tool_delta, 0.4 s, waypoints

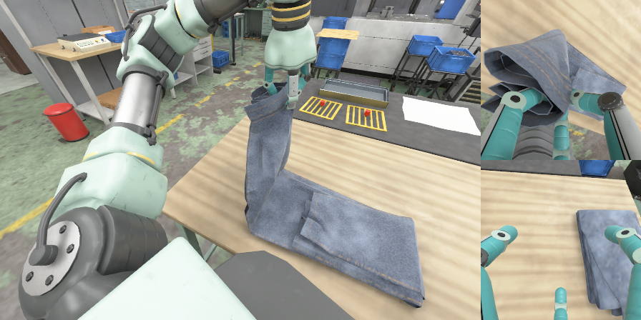R 731 277 48, 46 67 59, 58 27 -77, 119, tips 0 -67 147, 59 34 146, -59 34 147. L 105 198 401, 16 98 13, 84 -20 50, 5, tips 0 11 144, 11 -4 144, -8 -4 143. Base. Head 43 43. Camera 515, 0 68 73, 100 0 0

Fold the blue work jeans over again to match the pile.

R500500500500500500501t500500500i500501501m500500500 L472521485501506501507t500481488i474512481m524513482 B500500500
